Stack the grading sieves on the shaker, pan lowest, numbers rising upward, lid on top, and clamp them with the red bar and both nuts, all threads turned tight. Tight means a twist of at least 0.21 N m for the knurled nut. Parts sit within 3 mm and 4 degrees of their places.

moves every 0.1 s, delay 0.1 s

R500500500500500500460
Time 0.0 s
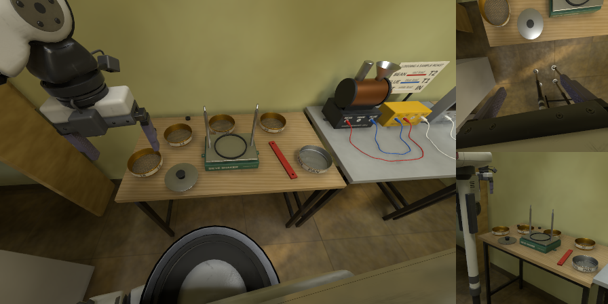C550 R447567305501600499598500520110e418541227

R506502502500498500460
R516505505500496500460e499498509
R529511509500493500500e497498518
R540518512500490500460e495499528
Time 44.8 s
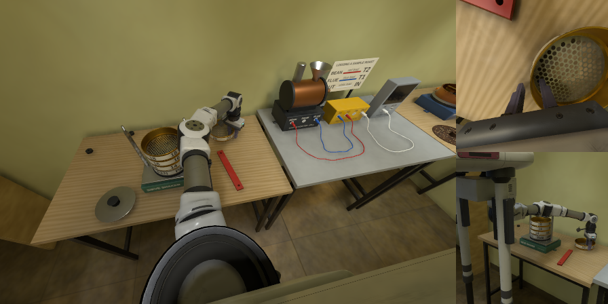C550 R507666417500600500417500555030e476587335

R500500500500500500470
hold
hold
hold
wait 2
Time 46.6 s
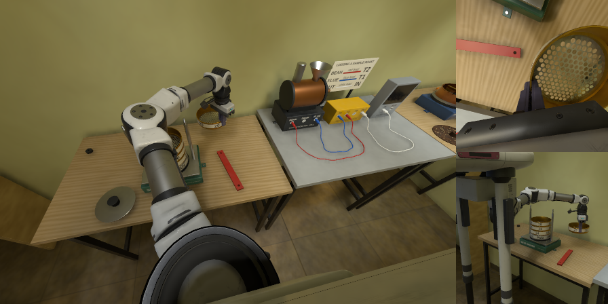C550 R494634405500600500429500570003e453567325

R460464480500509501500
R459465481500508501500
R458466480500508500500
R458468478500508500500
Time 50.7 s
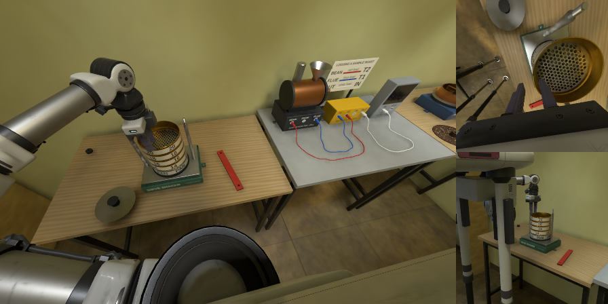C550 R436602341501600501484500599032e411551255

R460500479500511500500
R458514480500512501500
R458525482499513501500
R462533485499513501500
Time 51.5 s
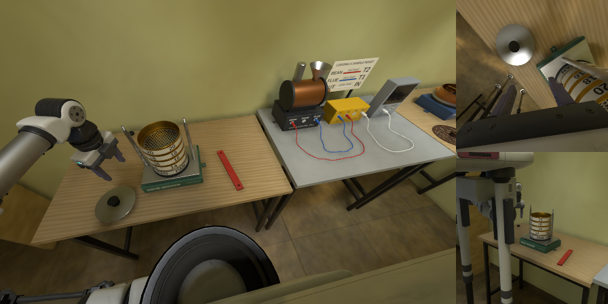C550 R404620327500600500520500598066e409565238

R470543491500514501500
R470543492500515501500
R471544492500515501500
R473544492500515501500
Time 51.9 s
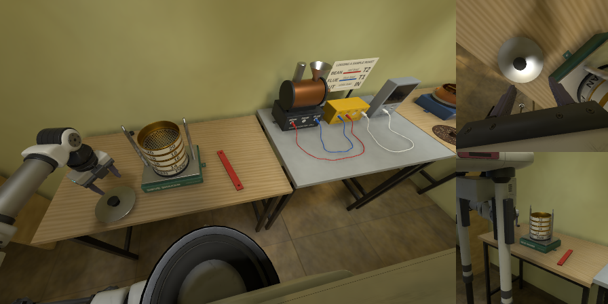C550 R391639323500600500540500592066e408575235

R476542493500514501500
R484534495500509500500
R492524498500504500500
R497512500
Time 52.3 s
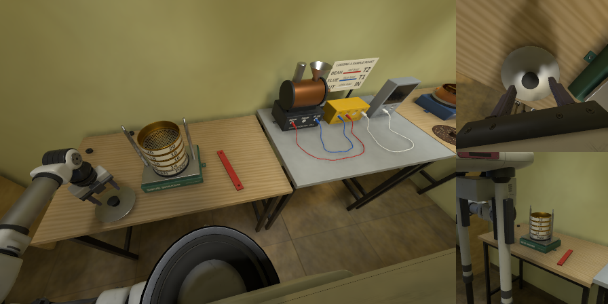C550 R383655320501600500554500584066e408584235

R500504500
hold
hold
R502505498
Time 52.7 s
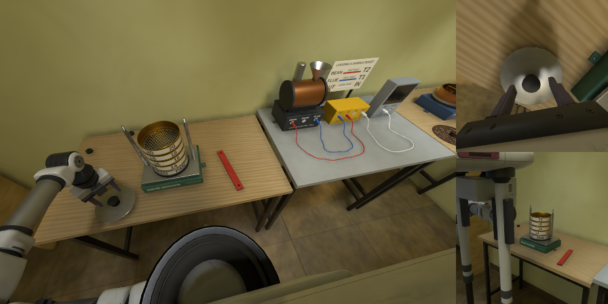C550 R382657320500600500555500584066e408585235

R503510495
R503515495
R501517497
R501515498
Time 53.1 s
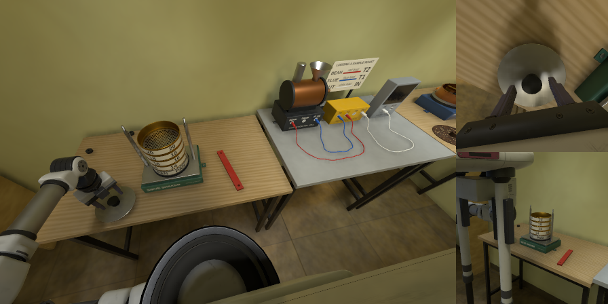C550 R383662319500600500555500584066e409587234

R500511499
R500505500
hold
R500500500
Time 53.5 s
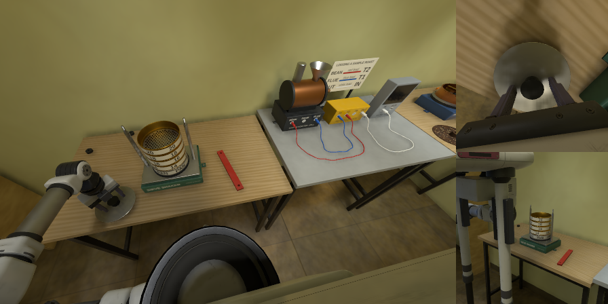C550 R384666318500600500555500584066e409589234

R500500500500501500460
R500500500500500500460
R500500500500500500460
hold
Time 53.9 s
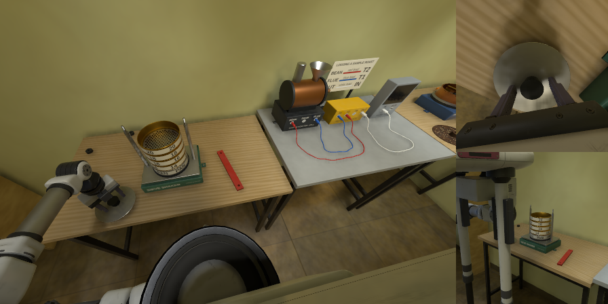C550 R384666318500600500555500584066e409589234

hold
R500500500500500500460
R500500500500500500460
hold
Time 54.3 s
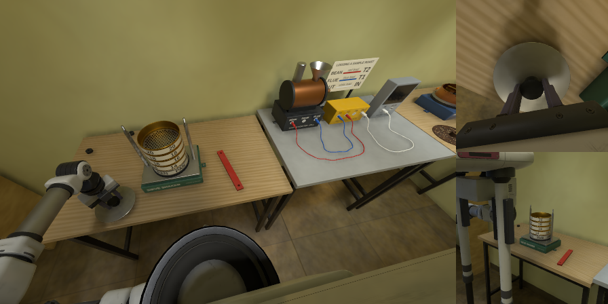C550 R384666318500600500555500583041e409589234

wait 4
R500490500e500498498
R501478500e500493496
R504463500500502500500
R509452500500504500500
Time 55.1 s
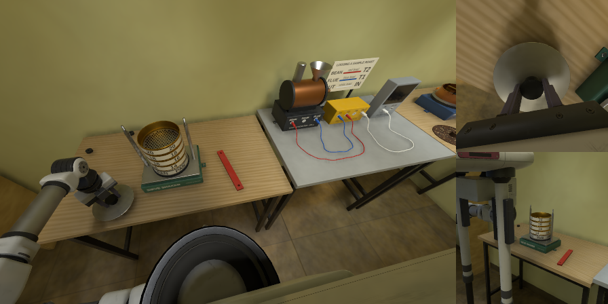C550 R384662318500600500555500583041e409588233

R514447501500504500500
R517447502500504500500
R520448503500504500500
R523449503500503500500
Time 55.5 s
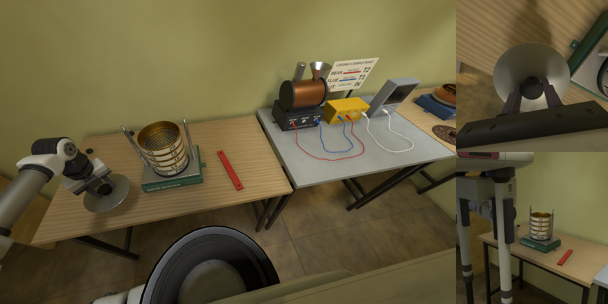C550 R390638319500600500560500580041e409577231

R526451504500503500500
R527452505500503499500
R529454507500503499500
R531456510499503500500
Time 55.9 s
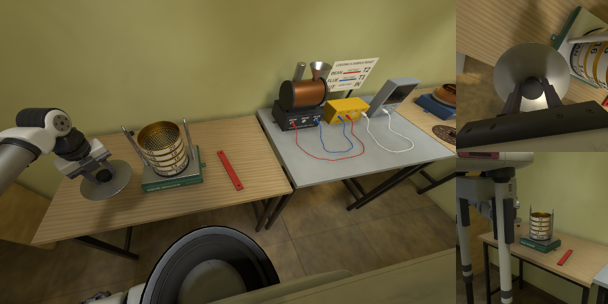C550 R401617321500600501564500577041e410566231

R534458513499503500500
R536461516500503500500
R537465520500503500500
R538470525500503499500
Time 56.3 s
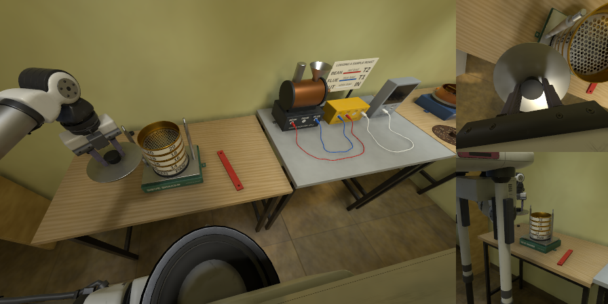C550 R416599327499600500567500574041e411556237

R537477533500504499500
R534486539500504500500
R528497545501505500500
R522507548501505500500
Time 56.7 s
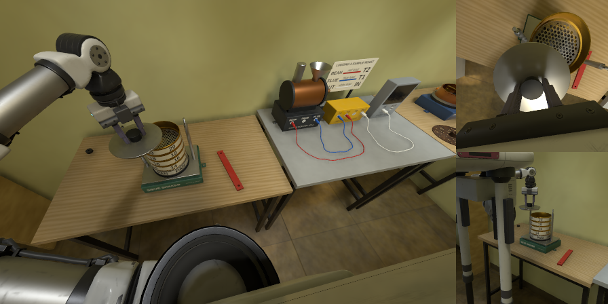C550 R431591342500600500571500570041e412549253

R513516546500505500500
R506521541500504500500
R501522527501503500500
R499519512
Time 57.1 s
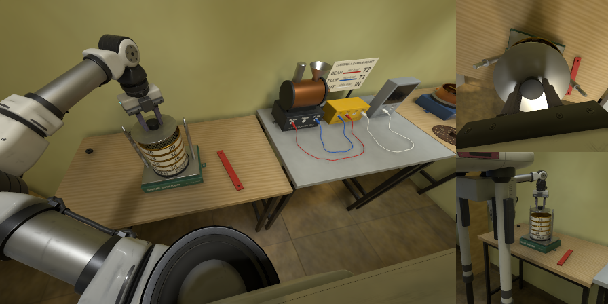C550 R436598360500600499576500565041e415551273

R498511503
hold
hold
hold
R500503499
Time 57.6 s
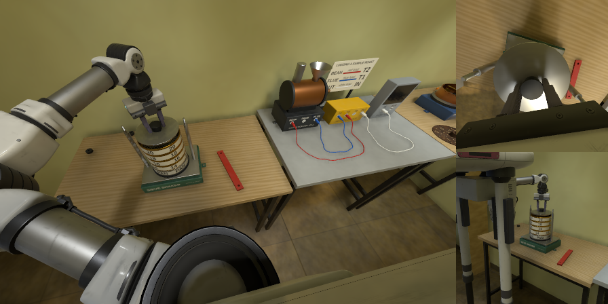C550 R436602362500600500576500565041e415554275

R500506498
R500508499
R499508500
R499507500
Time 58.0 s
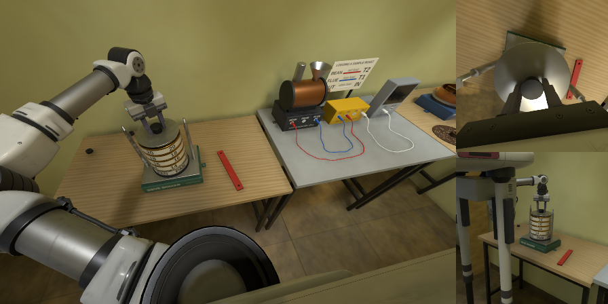C550 R436604361500600500576500565041e414555275

R500507500500500500526
hold
hold
hold
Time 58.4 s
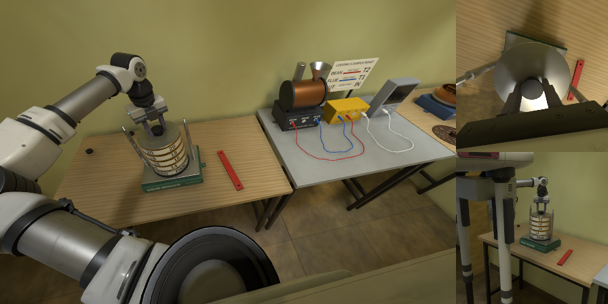C550 R436607362500600500576500565041e414556275

hold
hold
hold
hold
R500490500
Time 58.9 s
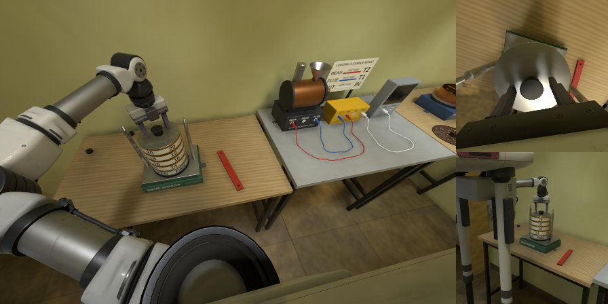C550 R436607362500600500576500565067e414557275

R500480499
R503474497500501500500
R507474493500502500481
R518478485500505500500
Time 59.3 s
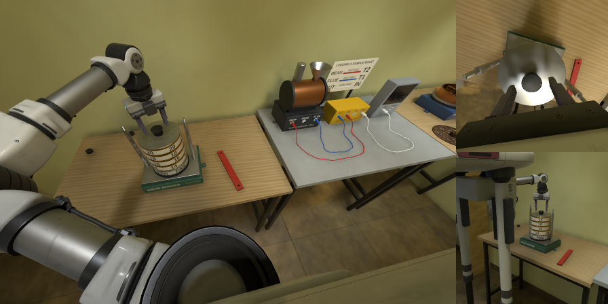C550 R436600361500600500577500564067e415553275

R529484478500508500500
R537495476500508500500
R541506479499506500500
R543520485499505499500
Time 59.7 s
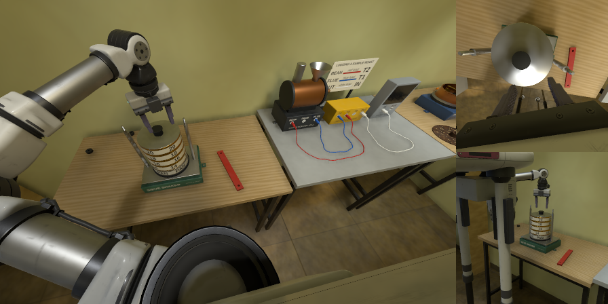C550 R447593353499600501582500557056e415550270

R542530492
R540536497500502499500
R537539501
R535541505
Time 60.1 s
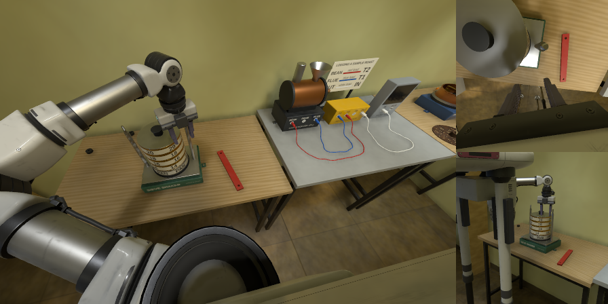C550 R465605349500600500585500553048e415553275

R534542507
R533543508500501500500
R532543508
R531542509500502500500
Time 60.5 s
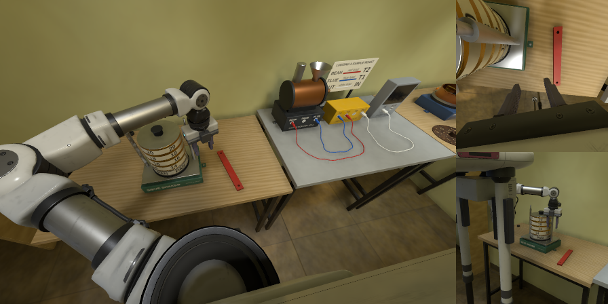C550 R478620351500600500585500552048e418560286

R531542510500503499500
R532543510501504499500
R531543509501504500500
R529543507500505500500
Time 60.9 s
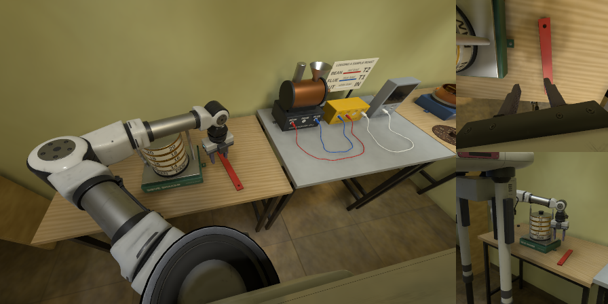C550 R493641356500600500588500548048e424569300

R526542505500505500500
R518534504501504500500
R509524502501503500500
R503513500
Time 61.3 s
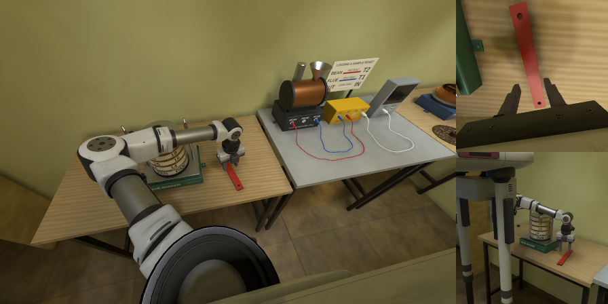C550 R503659358499600500591501542048e432578309

hold
hold
hold
hold
R500508500
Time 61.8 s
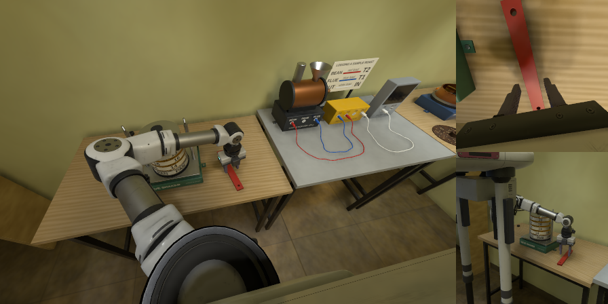C550 R504662358500600500591500541048e432580310

R499516499
R499518499
R500514499
R500508500
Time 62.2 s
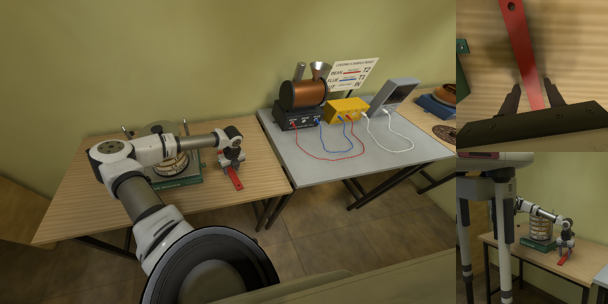C550 R504667358500600500591500541048e433582310

hold
hold
R500500500500500500460
R500500500500500500460
R500500500500500500460
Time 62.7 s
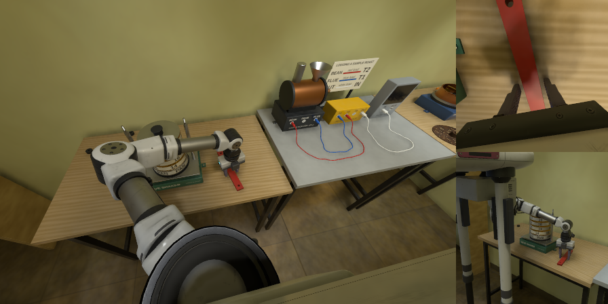C550 R504669358500600500591500541048e433583311

R500500500500500500460
R500500500500500500468
hold
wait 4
R500491500500499500500
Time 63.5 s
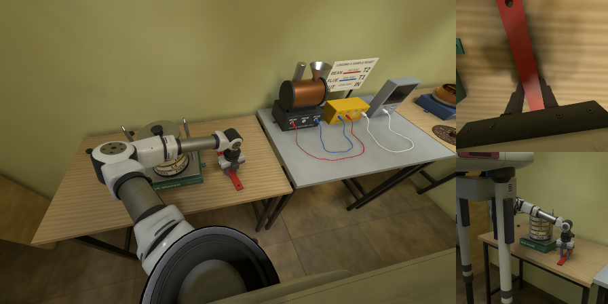C550 R504669358500600501591500541032e433583311

R498482501500498500500
R493470503500493500500
R489460506500487500500
R486454509500484500500
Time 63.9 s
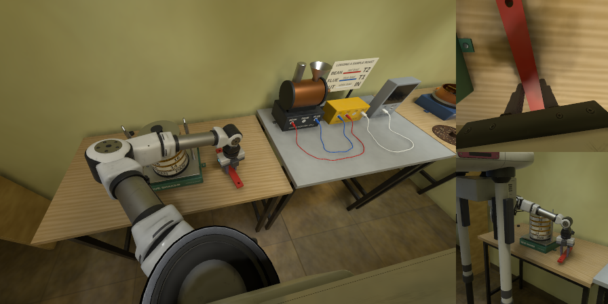C550 R503663358500600500589500546032e432579309

R485451512500483500500
R485450513500483500500
R484450514500484500500
R484451514500484500500
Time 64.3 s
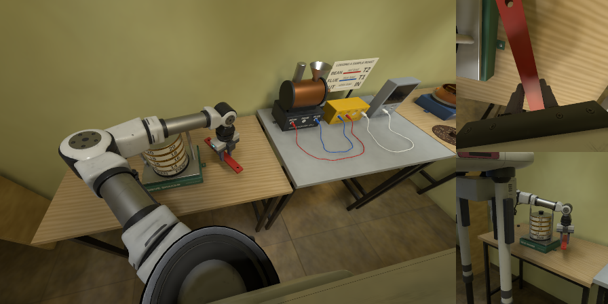C550 R497642363500600500575500566032e429569306

R485451514500484500500
R484451514500485500500
R483451514500485500500
R481452513500485500500
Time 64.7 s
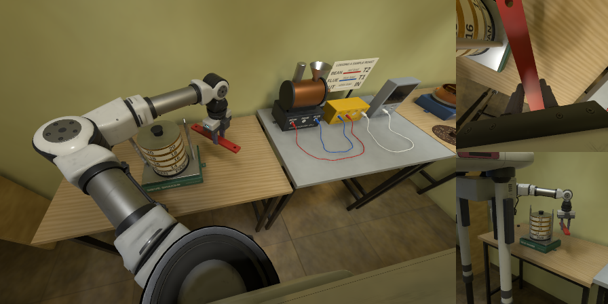C550 R490621369500600500558500582032e429558303

R480452512500485501500
R477453510500484501500
R474455508500483500500
R468458505500483500500
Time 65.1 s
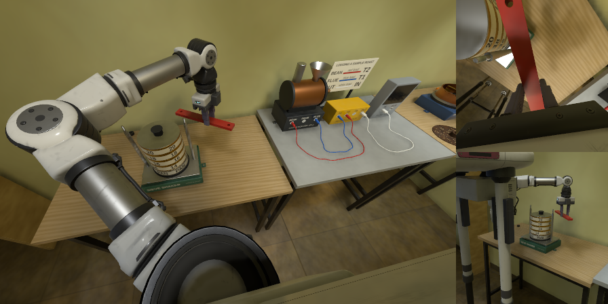C550 R481600374500600500537500593032e430548300

R464462502501483500500
R461471496501482501500
R457480491500482501500
R454491485499482500500
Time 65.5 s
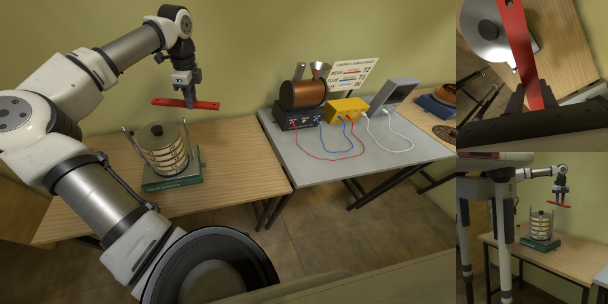C550 R467585375500600501512499599032e429541294

R453501481500483500500
R458511478500485500500
R465516479500488500500
R478518486500492500500
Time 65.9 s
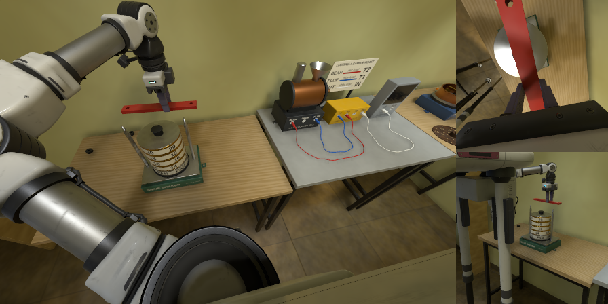C550 R448584367500600500487500599032e422541282

R490516494
R497510499
R499503499500500501500
hold
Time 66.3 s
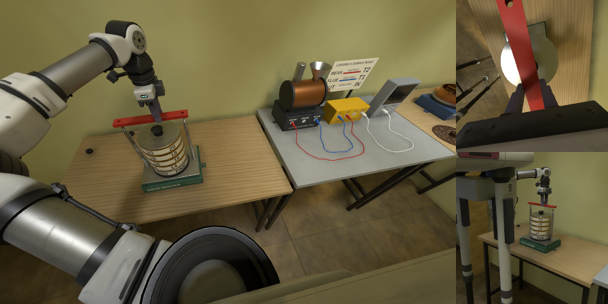C550 R441591363501600500480500598032e419544276

hold
R501503501
R501507501
R500509500
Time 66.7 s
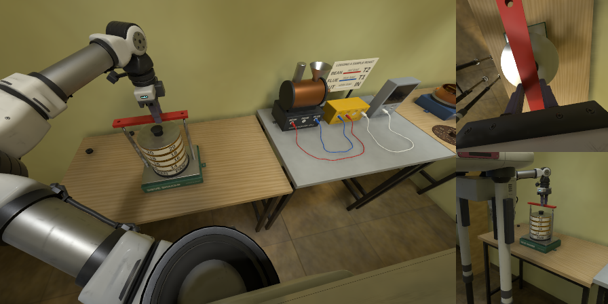C550 R441592363500600500480500598032e419544276

R500509500
R500509500
R500509500
R500509500
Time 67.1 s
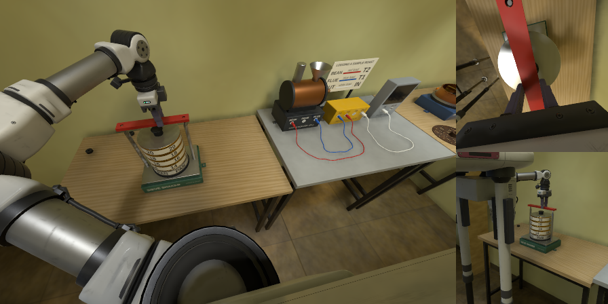C550 R441596363500600500480500598032e418546277

R500508500
R500508500
R500508500500500500516
R500505499
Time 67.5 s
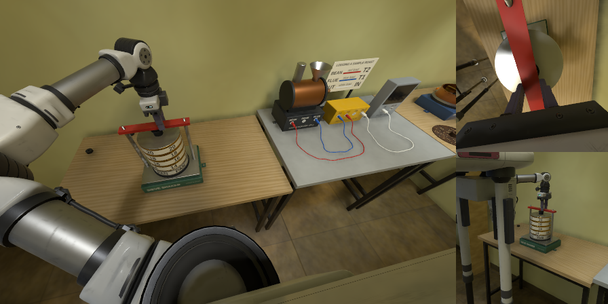C550 R441600363500600500480500598032e417548277

hold
hold
R500500500
hold
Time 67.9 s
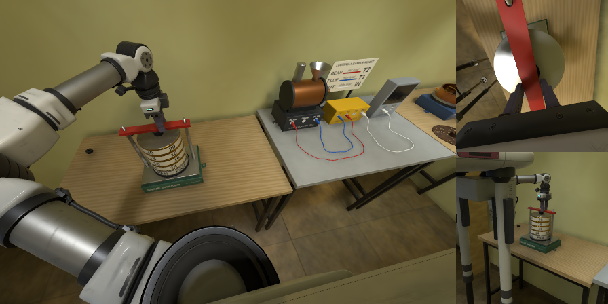C550 R441601363500600500480500598043e417548277

hold
hold
R500490500
R500479500500499500509
R501469498500492500500
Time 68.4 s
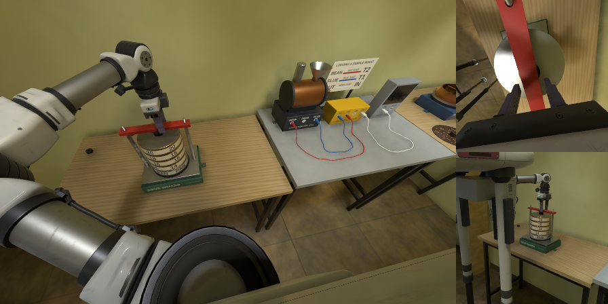C550 R441600363500600500480500598048e417548276

R502465497500483500500
R500465501500478500500
R496469507500478500500e509489508
R493481514500480500500e505502515
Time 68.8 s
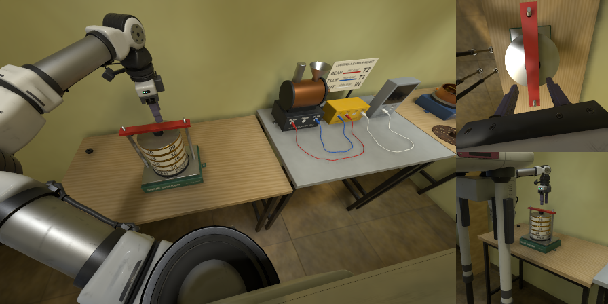C550 R442586363500600500460499592057e420540276

R491494518500483499500e504506518
R492505516500485500500
R494512510500488500500
R497509505500493500500
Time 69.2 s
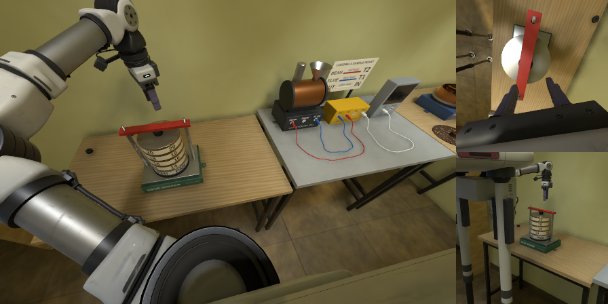C550 R439581368500600500439500579057e423541282

R499504502
hold
hold
hold
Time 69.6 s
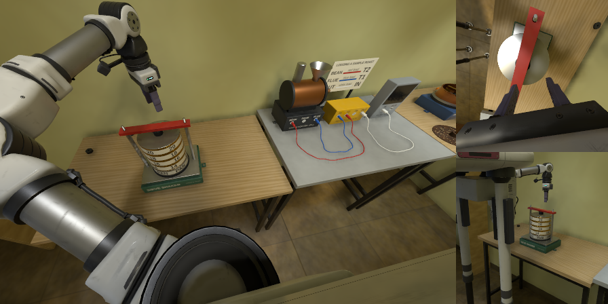C550 R438584370500600500432500574057e423542283

B501502500
B502505500
B503509500
B504513500
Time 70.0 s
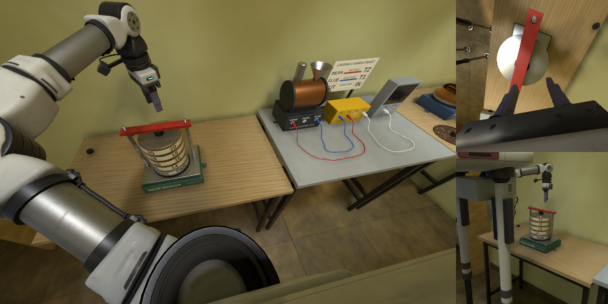C550 R438584370500600500432500574057e423542283

B505517500
B507521500
B508524500
R499500500 B509527500
